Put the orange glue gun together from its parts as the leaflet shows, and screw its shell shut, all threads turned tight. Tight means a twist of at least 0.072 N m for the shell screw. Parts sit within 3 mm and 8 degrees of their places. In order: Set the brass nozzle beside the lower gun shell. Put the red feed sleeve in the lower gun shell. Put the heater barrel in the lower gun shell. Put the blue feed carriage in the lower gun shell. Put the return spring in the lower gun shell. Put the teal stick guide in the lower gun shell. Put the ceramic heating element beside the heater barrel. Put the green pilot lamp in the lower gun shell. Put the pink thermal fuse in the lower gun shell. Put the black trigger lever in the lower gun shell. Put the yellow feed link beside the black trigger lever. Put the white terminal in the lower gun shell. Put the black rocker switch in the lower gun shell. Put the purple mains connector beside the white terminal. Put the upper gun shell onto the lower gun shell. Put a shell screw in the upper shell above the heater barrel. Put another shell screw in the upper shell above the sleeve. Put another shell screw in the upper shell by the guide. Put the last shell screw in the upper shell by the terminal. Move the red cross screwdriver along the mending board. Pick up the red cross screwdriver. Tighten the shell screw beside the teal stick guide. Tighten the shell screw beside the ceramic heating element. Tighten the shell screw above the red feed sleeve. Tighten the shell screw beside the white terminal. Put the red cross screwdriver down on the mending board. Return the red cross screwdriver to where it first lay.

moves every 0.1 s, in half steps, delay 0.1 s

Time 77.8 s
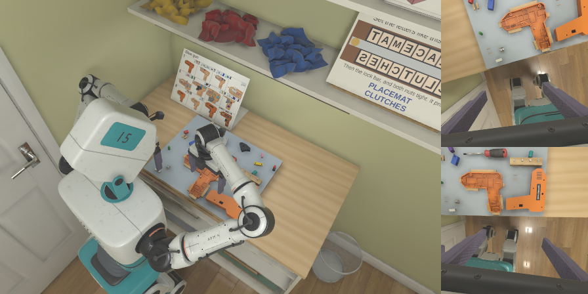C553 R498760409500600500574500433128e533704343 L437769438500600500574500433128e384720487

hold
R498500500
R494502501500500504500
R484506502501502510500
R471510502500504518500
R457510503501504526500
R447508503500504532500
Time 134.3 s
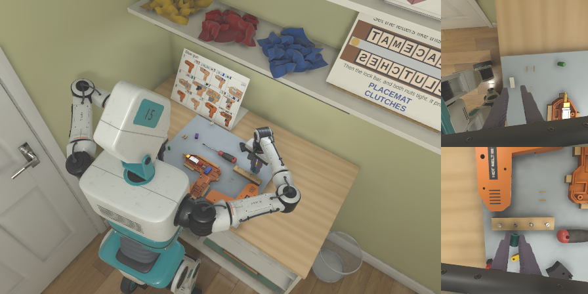C553 R555818462500600500427500569018e569751388 L441815462500600500550500587028e373725487

R517498522500498500500
R521508527
R516514518
R505516507
hold
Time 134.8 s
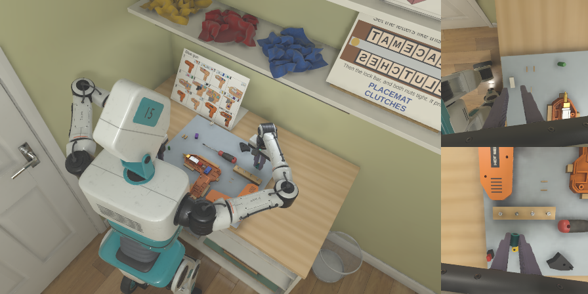C553 R559820466500600500427500568018e567752392 L441815462500600500550500587028e374724487

hold
hold
R502510500
R502520500
R500522500
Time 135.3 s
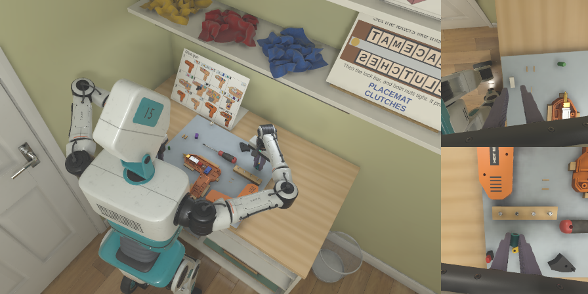C553 R559823466500600500427500568018e567753392 L441815462500600500550500587028e373724487

R500516500
R500512500
R500510500
R500510500
R500510500
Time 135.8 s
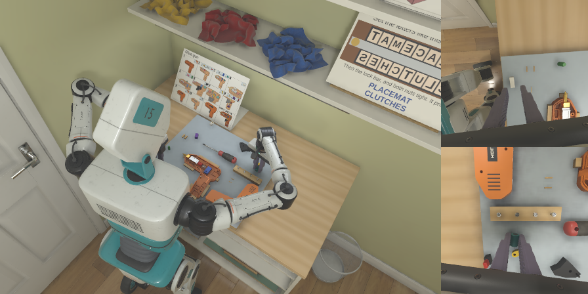C553 R559826466500600500427500568018e567754392 L441815462500600500550500587028e373724487

R500508500
R500506500
hold
hold
R500500500500500500510
R500500500500500502506
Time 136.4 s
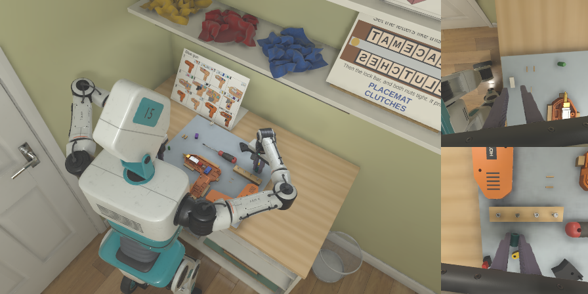C553 R559827466500600500427500568018e567755392 L441815462500600500550500587028e373724487

hold
R500500500500500500500
hold
hold
R500498500
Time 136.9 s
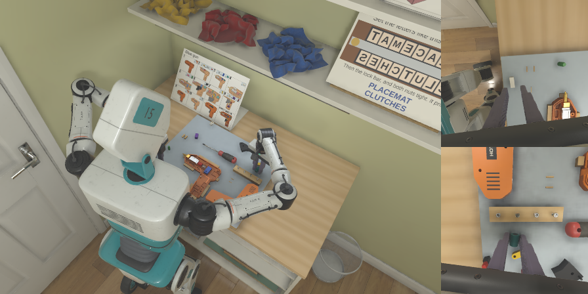C553 R559827466500600500427500568024e567755392 L441815462500600500550500587028e373724487

R500490500 L496504501
R500478500 L490508501
R500462500500502500500 L488510500
R500450500500510500500 L488508499
R500460500500528500500 L492506499
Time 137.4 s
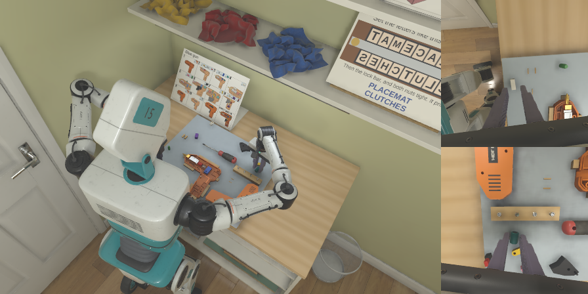C553 R559821466500600500428500569024e568752391 L439816462500600500550500587028e371726487

R500480500500550500518
R500494500500570500500
R500500500498582500500e500494500
R500502500498586500500
R500500500500588500500
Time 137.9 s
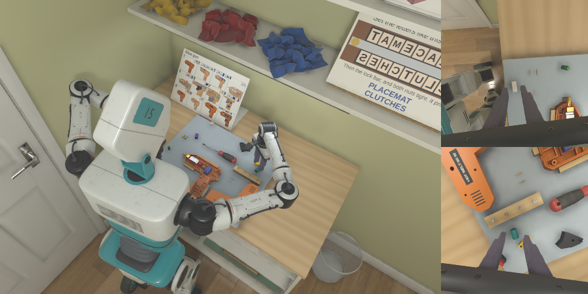C553 R559817466500600500478500597042e568751392 L438817462500600500550500587028e371726487

R500500498500588500500
R500500500500586500500
R500500502500580500500
R500500500500572500500 L500500500
R500500500500550500500
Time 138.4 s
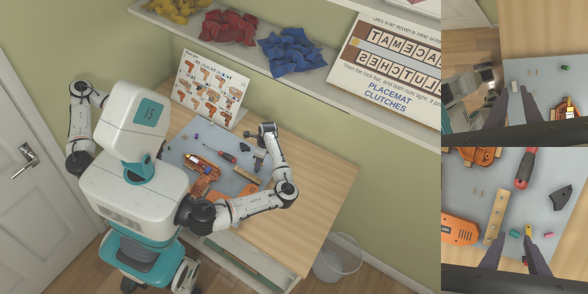C553 R559817466500600500553500585042e568752391 L438817462500600500550500587028e371726487

R500500500500526500500
Re500494502
R500500500500502500500
hold
hold
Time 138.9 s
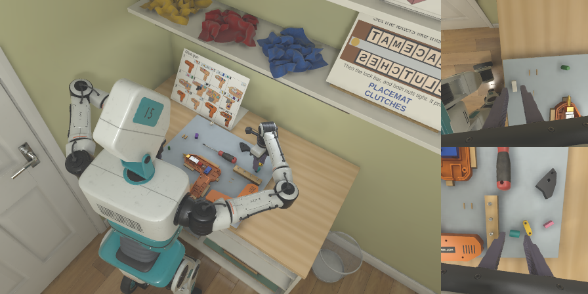C553 R559817466500600500568500573042e568752391 L438817462500600500550500587028e371726487

R500506500500498500500
R500516500
R500530500498498500500
R500538500
R500532500
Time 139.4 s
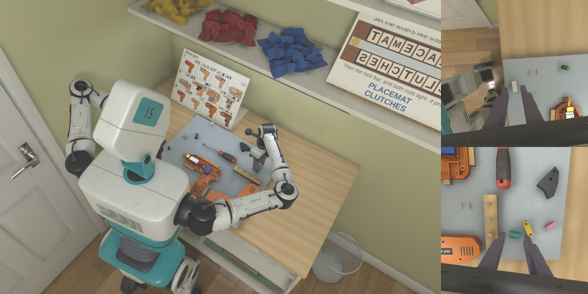C553 R559822466500600500567500574042e567754392 L438817462500600500550500587028e371726487

R500520500
R500508500
hold
hold
R500500500502500500479
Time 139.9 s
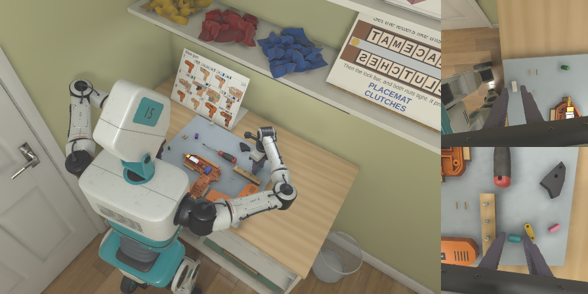C553 R559825466500600500567500574042e567755392 L438817462500600500550500587028e371726487

hold
hold
hold
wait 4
R500490500
R500476500
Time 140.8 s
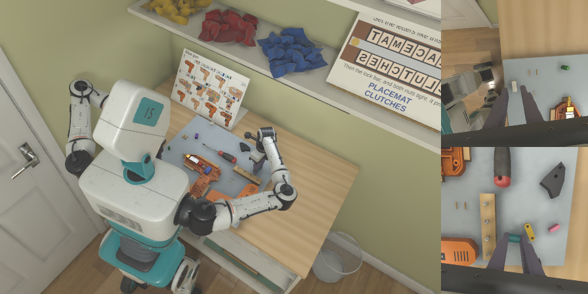C553 R559825466500600500567500574025e567755391 L438817462500600500550500587028e371726487

R496458500500502500500
R488450499498508500500
R466462496498528500500
R439484490500550500500e500492504
R411496487500570500500
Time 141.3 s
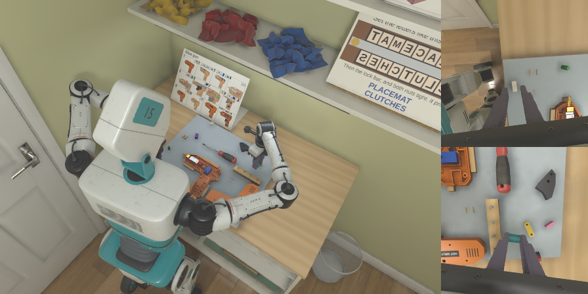C553 R553816466500600500577500563025e567752392 L438817462500600500550500587028e371726487

R395498485500584500500
R387500482498592502500
R387500482500592502500
R389502482500592502500e481508536
R393502485500588502500e476504543
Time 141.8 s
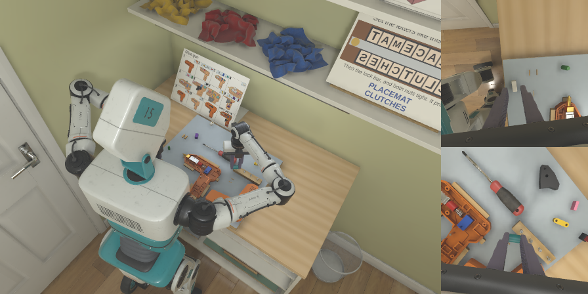C553 R525815461501600501599499489025e564754399 L438817462500600500550500587028e371726487

R413504487498570502500e475508541
R439506490500550502500
R468514494500528502500
R490518499
R498512502500502502500
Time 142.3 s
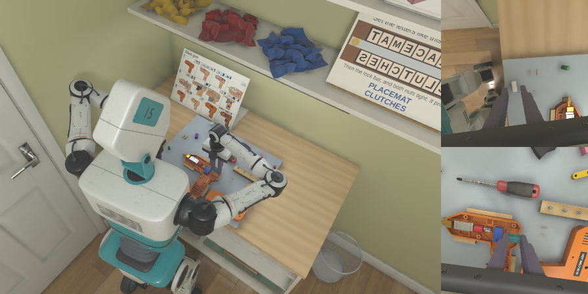C553 R508818459500600500583500444025e560757405 L438817462500600500550500587028e371726487

hold
hold
R500510500 L500508500500502502500
R500520502500500498500 L500520500500506502500
R500520502 L500536500
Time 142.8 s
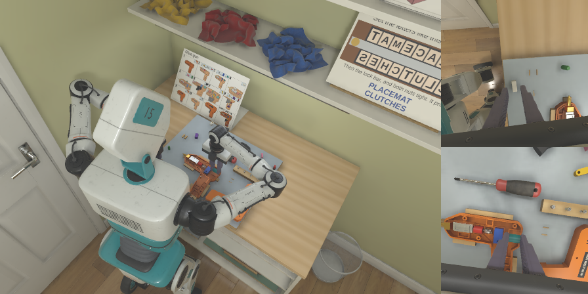C553 R507820459500600500583500444025e559758405 L438818462500600500551500586028e372727488

R500516500 L500544500
R500512500 L498538500
R500510500 L500526500
R500510500 L500512500
R500510500 L500504500
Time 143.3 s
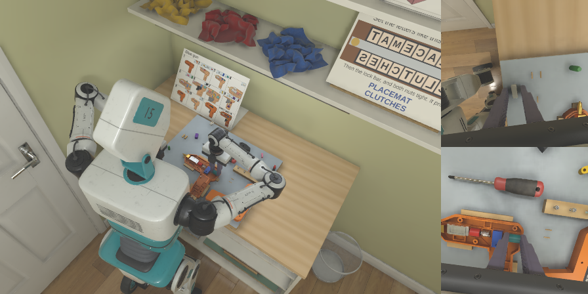C553 R507824459500600500582500443025e559760405 L438827462499600500552500585028e374732489

R500506500
L500500500500500500481
hold
hold
hold
hold
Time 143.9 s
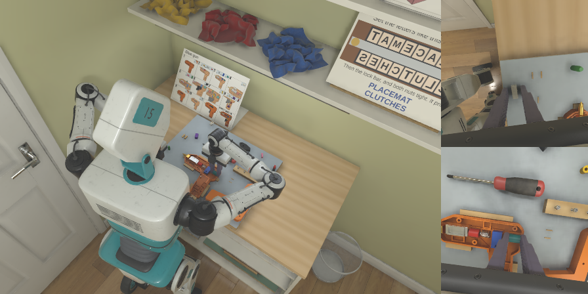C553 R507824459501600500582499443025e559760405 L438827462500600500552500585016e374732489

hold
hold
L500500500500500500497
hold
hold
R500504500500500500510
R500504500500500500506
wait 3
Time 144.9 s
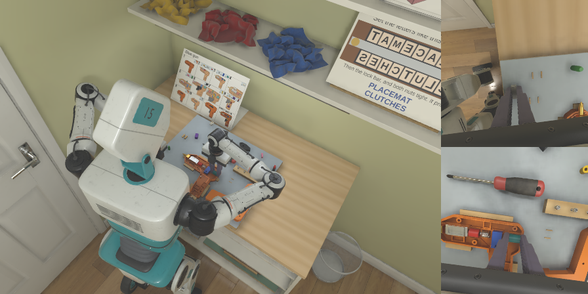C553 R507824459501600500583499444034e559760405 L438827462500600500552500585011e374732489

hold
R500494500 L500494500
R500484500 L500484500
R502468502 L506470503
R504452502500502502500 L517454506
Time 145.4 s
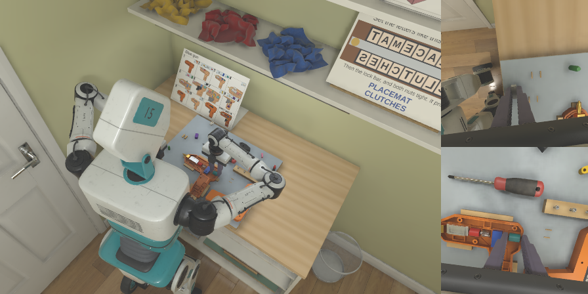C553 R508821459501600500582499443031e559759405 L438824462500600500552500585011e373730489

R521454509500510500500 L540456515500502500500e529470498
R546472522500524500500 L569474525
R572490535500536500509 L595490534500504500500
R595498546500548500500 L608498540
R606500552500554500500 L610500542500504498500
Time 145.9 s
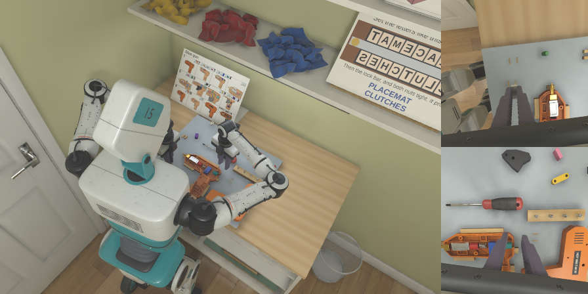C553 R522815466500600500565500424035e562755403 L458817470499600500554501584011e390727489

R608502552500556500500e505488495 L610500540500504498500
R610502552502556498500 L594500536500504498500
R610500554502556498500 L569502527
R602498551500552498500 L542506517502502498500
R593500546500548498500 L517512508
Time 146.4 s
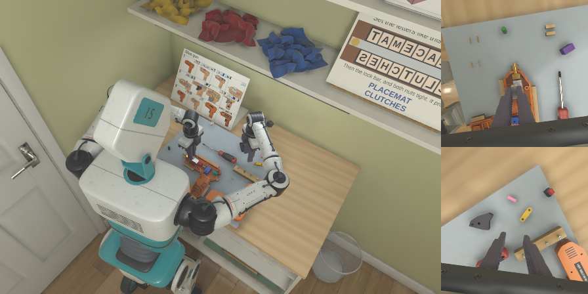C553 R552815480499600499519499402040e560753406 L480818477499600499557501582011e408731486

R572502537502536496500 L504512502
R543500524502522496500
R521498511502510498500
hold
R502500502500500498500
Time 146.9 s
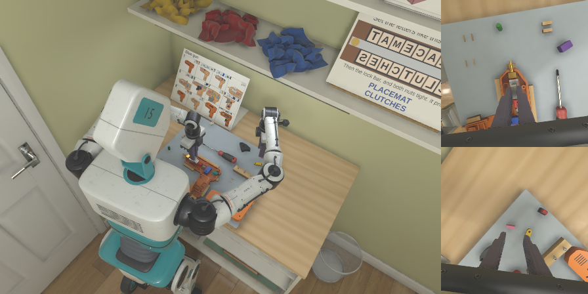C553 R563814485499600500499500400040e557752410 L481819478500600500557500582011e409732486

hold
hold
L500506502
L500512502
L500514500
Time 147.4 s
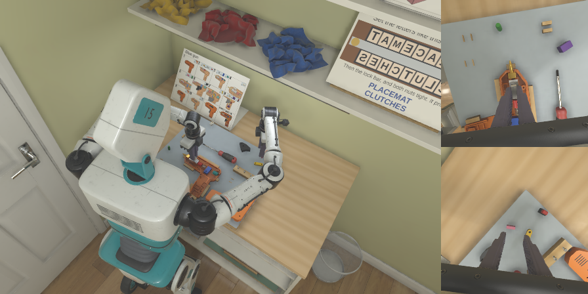C553 R563814485500600500499500400040e557752411 L481820478500600500557500582011e409733486

L500512500
L500512500
L500510500
L500506500
L500502500
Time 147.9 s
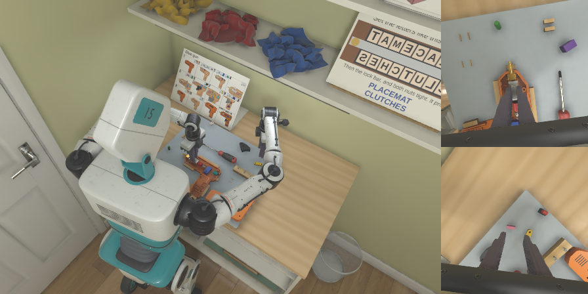C553 R563814485500600500499500400040e557752411 L481823478500600500557500582011e409734487

hold
hold
L500502500500500500506
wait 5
R504502502 L500494500
R509504507 L500484500
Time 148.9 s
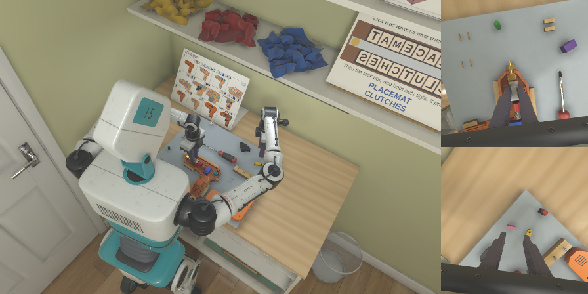C553 R563815485500600500499500400040e557752411 L481823478500600500557500582017e409734487

R513508510 L498474502500498500500
R513510510 L489470505
R511510507 L472476515500494500511
L446488530500488500500e448482510
L422496545500484500500
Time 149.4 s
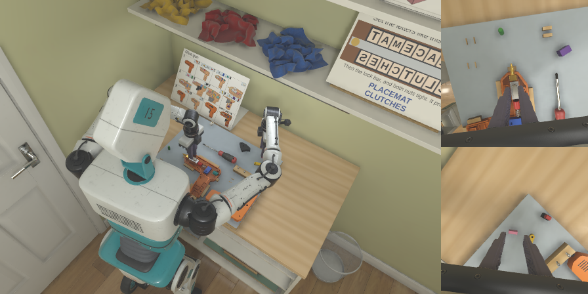C553 R566817487500600500499500400040e555752413 L476817480500600500554500584017e402730488

L405500551498482500500
L403500552498482500500
L411500547500482502500
L435500536500486502500
L463500522500492502500
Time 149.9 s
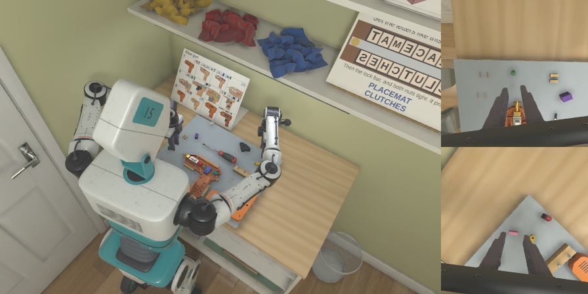C553 R566817488500600500500500400040e555752413 L453817493501600500539500592028e379730489

L483502510
hold
L498500500
hold
hold
L500506500
